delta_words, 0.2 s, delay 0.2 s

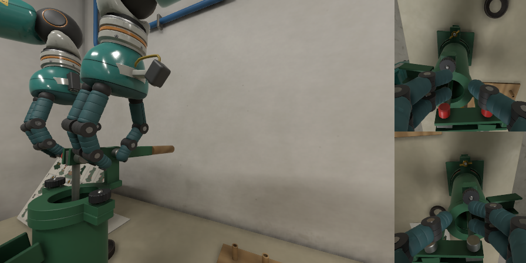R -127 33 210, -16 98 8, -42 1 -91, 18, tips 0 -18 145, 12 17 147, -12 17 147. L -243 30 268, 14 99 -7, 43 0 90, 18, tips 0 18 145, 12 -17 147, -12 -17 147. Base. Head 25 0. Camera 355, 0 0 100, 100 0 0

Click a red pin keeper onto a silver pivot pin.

R left 11 down 1 away 8t500500500i500500500m500500500 L right 9 down 5 near 8 close 1t500500500i500501499m500500500 E500500
